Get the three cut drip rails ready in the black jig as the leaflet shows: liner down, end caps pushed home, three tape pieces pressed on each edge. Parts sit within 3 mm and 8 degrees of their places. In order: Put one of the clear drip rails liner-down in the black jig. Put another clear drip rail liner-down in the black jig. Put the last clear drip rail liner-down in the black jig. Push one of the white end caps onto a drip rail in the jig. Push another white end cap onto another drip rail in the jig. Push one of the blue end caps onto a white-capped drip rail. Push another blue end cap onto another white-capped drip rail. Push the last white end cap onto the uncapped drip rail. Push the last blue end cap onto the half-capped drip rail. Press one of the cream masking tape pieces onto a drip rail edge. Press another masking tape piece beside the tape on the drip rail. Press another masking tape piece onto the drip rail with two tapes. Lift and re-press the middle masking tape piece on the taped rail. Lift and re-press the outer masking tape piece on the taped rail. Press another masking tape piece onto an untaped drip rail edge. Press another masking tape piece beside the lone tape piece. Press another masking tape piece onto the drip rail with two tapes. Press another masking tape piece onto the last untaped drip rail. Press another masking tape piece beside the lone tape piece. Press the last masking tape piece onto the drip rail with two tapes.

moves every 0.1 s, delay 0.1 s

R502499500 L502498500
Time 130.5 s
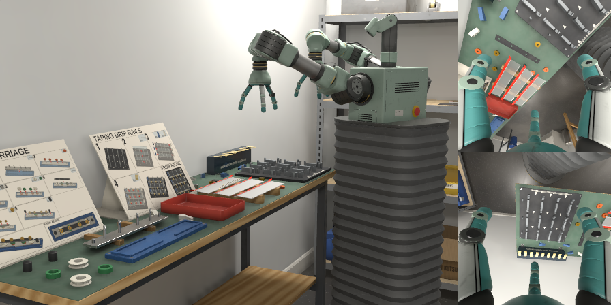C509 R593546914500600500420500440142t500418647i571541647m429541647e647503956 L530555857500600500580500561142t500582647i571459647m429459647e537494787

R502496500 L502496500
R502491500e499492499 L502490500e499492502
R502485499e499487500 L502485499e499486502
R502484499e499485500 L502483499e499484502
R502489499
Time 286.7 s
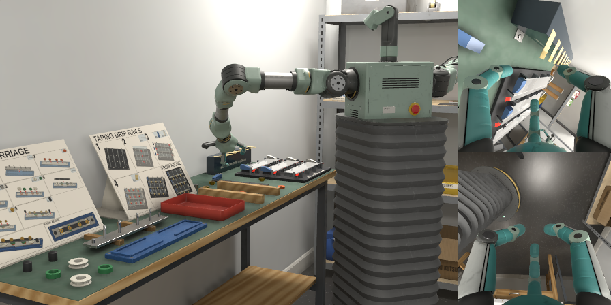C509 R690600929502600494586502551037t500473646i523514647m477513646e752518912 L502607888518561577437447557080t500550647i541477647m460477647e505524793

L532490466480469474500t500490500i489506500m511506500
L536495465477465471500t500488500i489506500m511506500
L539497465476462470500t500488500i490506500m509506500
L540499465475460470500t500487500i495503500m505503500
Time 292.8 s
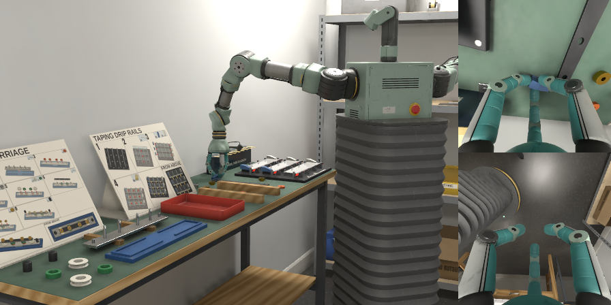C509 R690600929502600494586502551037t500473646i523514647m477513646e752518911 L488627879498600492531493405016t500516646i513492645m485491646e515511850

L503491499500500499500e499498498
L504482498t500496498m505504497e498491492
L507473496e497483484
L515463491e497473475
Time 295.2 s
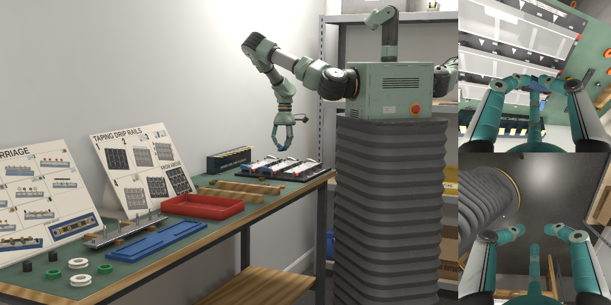C509 R690600929502600494586502551037t500473646i523514647m477513646e752518912 L559600894499600491531492405015t500516646i513493645m486492645e526494858

hold
L500499499
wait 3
L499499498
L498499498
hold
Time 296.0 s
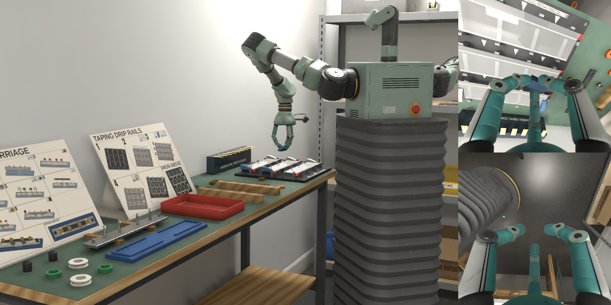C509 R690600929502600494586502551037t500473646i523514647m477513646e752518911 L559600895499600491531492405015t500516646i513493645m486492645e526494859

L499499498
hold
hold
B500500503
B500500513
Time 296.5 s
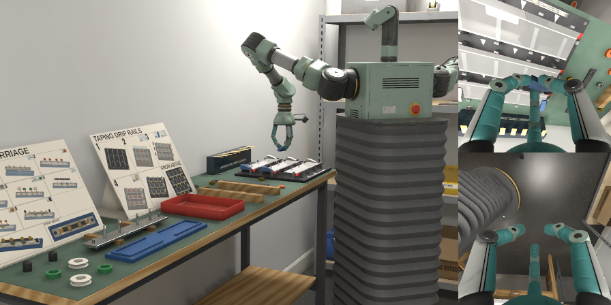C509 R690600929502600494586502551037t500473646i523514647m477513646e752518911 L559600895499600491531492405015t500516646i513493645m486492645e526494858

B500501527
Li496502498m505505498 B499501542
B499501554
B499501564
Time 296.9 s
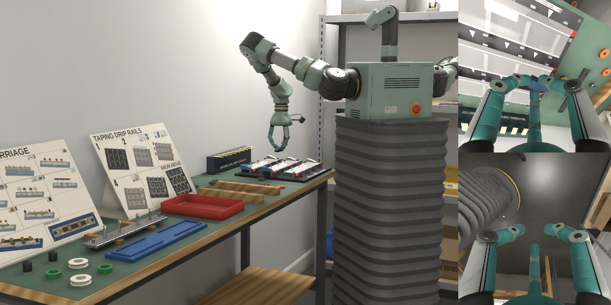C509 R682600932502600494582502557037t500473646i523514647m477513646e745518918 L554600888500600491537492408015t500516646i513493645m485492645e523494849

B500502571
B499502575
B499501576
B499501575
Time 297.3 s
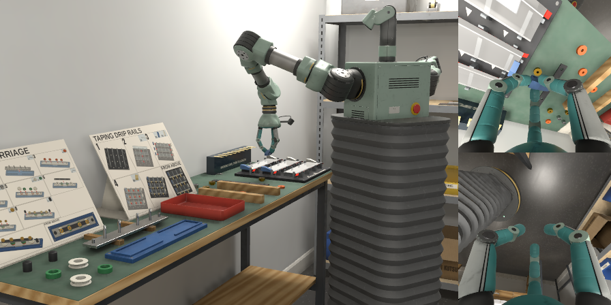C509 R657600935503600494570502572037t500473646i523514647m477513646e722518935 L540600867502600491555492417015t500516646i513492645m485492646e518494823

B500501570
B499501563
B499501552
B500501540
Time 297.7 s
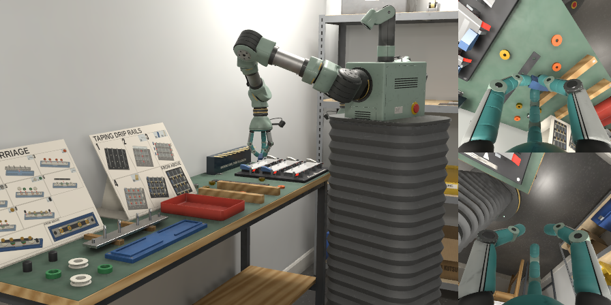C509 R632600933505600495553502584037t500473646i523514647m477513646e695518946 L531600843503600492571492430015t500516646i513492645m485492646e519494795

B500501525
B500500511
hold
hold
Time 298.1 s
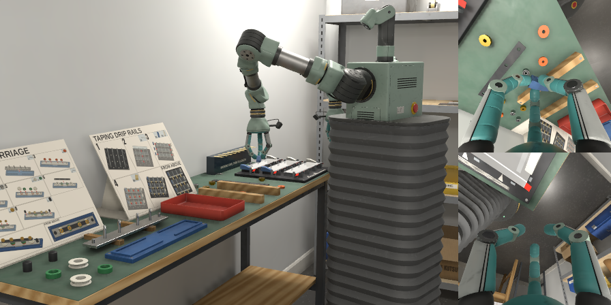C509 R622600931505600496546502589037t500473646i523514647m477513646e684518949 L529600832504600492576492436015t500516646i513492645m485492646e520494784

hold
L501499499
Li497503499m506505497
hold
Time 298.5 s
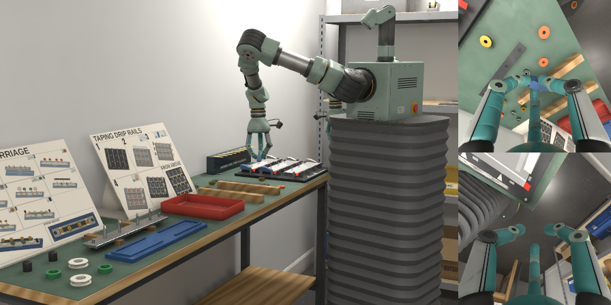C509 R622600931505600495546502589037t500473646i523514647m477513646e684518949 L529600833504600492576492436015t500516646i513492645m485492646e520494785

hold
hold
L501499499500495500500
L501499499500489501500
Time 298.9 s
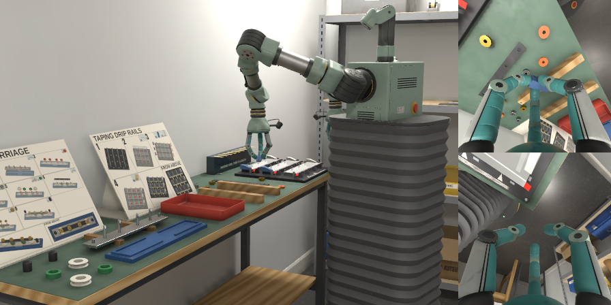C509 R622600931505600495546502589037t500473646i523514647m477513646e684518949 L529600833504600492576492436015t500516646i513493646m485492646e520494785

L501499499500479502500e501497503
L501498499500470502500e499502498
L501498499501459503500
L501499499501451503500e498504494
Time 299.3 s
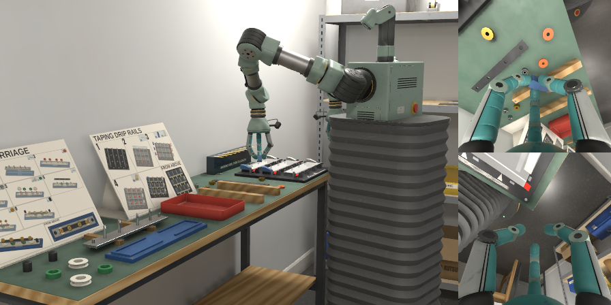C509 R622600931505600495546502589037t500473646i523514647m477513646e684518949 L529600833504600493587493451015t500516646i513493646m485492646e521494785

L501499499501446503500
L501499499501445503500e499502496
L501499499501449502500e499502497
L501499499501455502500
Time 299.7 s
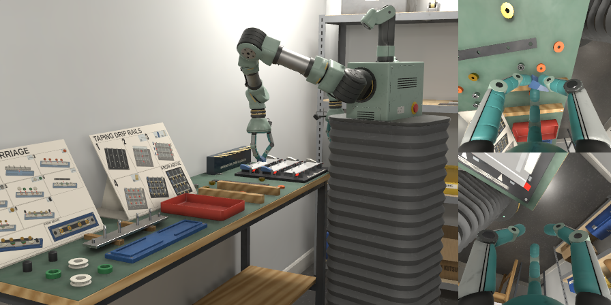C509 R622600931505600495546502589037t500473646i523514647m477513646e684518949 L529600833504600496600496505015t500516646i513493646m485492646e521493784

L501499499500466501500
L501499499500476501500
L501498500500486500500
hold
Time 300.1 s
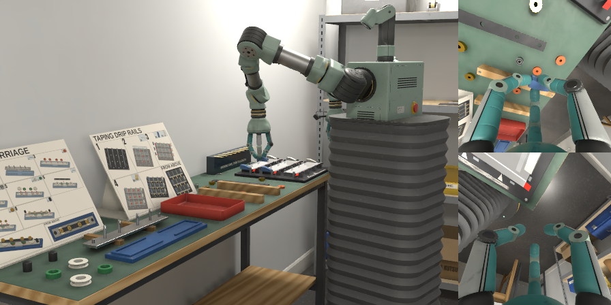C509 R622600931505600496546502589037t500473646i523514647m477513646e684517949 L529600833504600498589498546015t500516646i513493646m485492646e521492784

L501499499
hold
hold
B500501500
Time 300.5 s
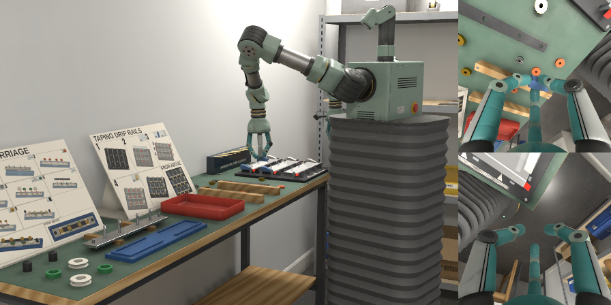C509 R622600931505600495546502589037t500473646i523514647m477513646e684517949 L529600833504600498586497552015t500516646i513493646m485492646e521492784

B498509499
B495521498
B493530497
B493528497
